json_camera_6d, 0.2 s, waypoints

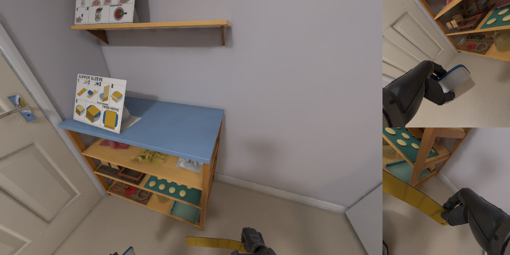R 250 543 633, 1 82 57, 10 -57 82, 0, tips 16 39 124, 22 52 126, 5 51 125, -13 49 121, -27 49 109. L -309 597 584, -13 74 66, 71 53 -45, 40, tips 16 -17 125, 21 -73 125, 4 -72 125, -13 -70 122, -28 -69 109. Base. Head 5 28. Camera 1327, -1 -83 -56
{"right": {"position": [0.250, 0.543, 0.633], "rotation": [-0.995, -0.052, 0.091, 0.104, -0.567, 0.817], "gripper": 0.000, "thumb": [0.016, 0.039, 0.124], "index": [0.022, 0.052, 0.126], "middle": [0.005, 0.051, 0.125], "ring": [-0.013, 0.049, 0.121], "little": [-0.027, 0.049, 0.109]}, "left": {"position": [-0.309, 0.597, 0.584], "rotation": [0.688, -0.416, 0.595, 0.715, 0.532, -0.454], "gripper": 0.040, "thumb": [0.016, -0.017, 0.125], "index": [0.021, -0.073, 0.125], "middle": [0.004, -0.072, 0.125], "ring": [-0.013, -0.070, 0.122], "little": [-0.028, -0.069, 0.109]}, "base": [0.000, 0.000, 0.000], "head": [0.090, 0.490]}

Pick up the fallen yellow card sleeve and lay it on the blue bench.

{"right": {"position": [0.251, 0.540, 0.630], "rotation": [-0.994, -0.061, 0.096, 0.113, -0.559, 0.821], "gripper": 0.000, "thumb": [0.018, 0.065, 0.112], "index": [0.019, 0.032, 0.116], "middle": [0.005, 0.049, 0.124], "ring": [-0.012, 0.047, 0.120], "little": [-0.026, 0.049, 0.109]}, "left": {"position": [-0.308, 0.593, 0.583], "rotation": [0.694, -0.413, 0.589, 0.707, 0.545, -0.451], "gripper": 0.026, "thumb": [0.016, -0.053, 0.114], "index": [0.021, -0.055, 0.121], "middle": [0.004, -0.063, 0.123], "ring": [-0.012, -0.065, 0.120], "little": [-0.028, -0.068, 0.109]}, "base": [0.000, 0.001, -0.001], "head": [0.103, 0.495]}
